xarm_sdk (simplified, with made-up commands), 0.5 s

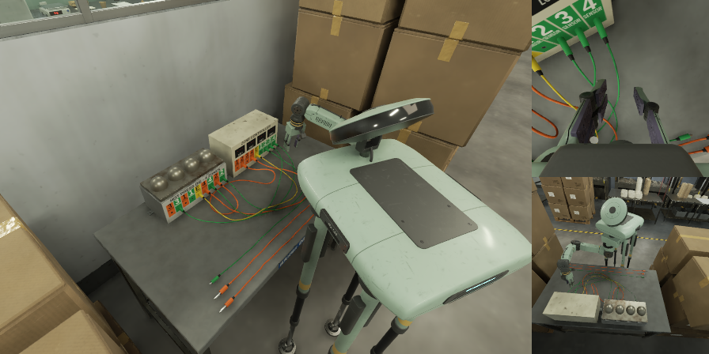R 738 -80 102, 16 1 -99, 9 -100 0, 44. Base. Camera -331 499 952, 69 -28 -67, -36 -93 3
arm.set_servo_cartesian([737.9, -79.9, 102.0, 179.9, -9.4, 5.0])
arm.set_gripper_position(312)
base.move(0.0, 0.0, 0.0)

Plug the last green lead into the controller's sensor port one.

arm.set_servo_cartesian([680.1, -145.0, 100.1, 179.8, -7.8, -16.5])
